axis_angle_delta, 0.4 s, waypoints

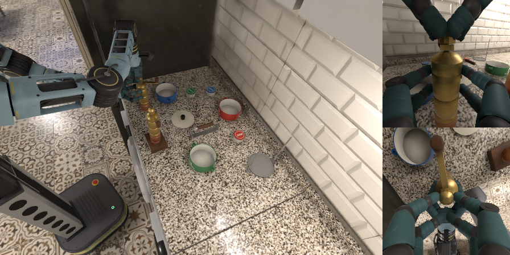R 545 -44 210, 0 0 -100, -69 -73 0, 19, tips 19 -17 130, 19 18 131, -19 6 127, -19 -7 127. L 553 -52 133, 72 -69 1, -69 -72 0, 40, tips 18 28 130, 19 -28 130, -19 -28 131, -19 28 131. Base. Camera 192 -730 813, 45 41 -79, 72 -69 5

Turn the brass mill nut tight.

right position: 1.8 0.7 -0.1; rotation: 0.01 0.01 -1.00 61.3; gripper: 0.4; thumb: 0.0 0.8 -0.3; index: 0.0 -1.8 -0.7; middle: 0.0 -0.4 -0.2; ring: 0.0 0.5 -0.2
left position: 0.1 0.0 -0.5; rotation: 0.53 0.82 0.19 0.5; gripper: 2.5; thumb: -0.1 -2.4 -0.7; index: 0.1 3.9 -1.9; middle: 0.1 4.0 -2.0; ring: 0.1 -3.9 -1.8
base: 0.0 0.0 0.0
